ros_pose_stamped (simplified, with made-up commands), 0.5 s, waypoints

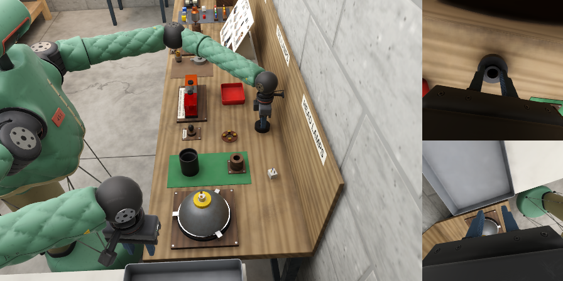R 463 -604 1072, 0 0 -100, -98 21 0, 38. L 930 20 834, 0 0 -100, -17 -99 0, 33. Base. Camera 611 -969 1782, 6 70 -72, 99 -14 -4
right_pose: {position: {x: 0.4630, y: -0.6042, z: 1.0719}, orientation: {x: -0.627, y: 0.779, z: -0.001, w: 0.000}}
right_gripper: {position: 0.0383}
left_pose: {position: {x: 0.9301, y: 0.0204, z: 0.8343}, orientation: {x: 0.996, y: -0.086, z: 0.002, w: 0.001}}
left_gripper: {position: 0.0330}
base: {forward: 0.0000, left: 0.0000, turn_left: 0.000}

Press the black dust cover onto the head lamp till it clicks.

right_pose: {position: {x: 0.4628, y: -0.6041, z: 1.0722}, orientation: {x: -0.627, y: 0.779, z: -0.001, w: 0.000}}
left_pose: {position: {x: 0.9305, y: 0.0213, z: 0.8592}, orientation: {x: 0.996, y: -0.086, z: 0.002, w: 0.002}}
left_gripper: {position: 0.0235}
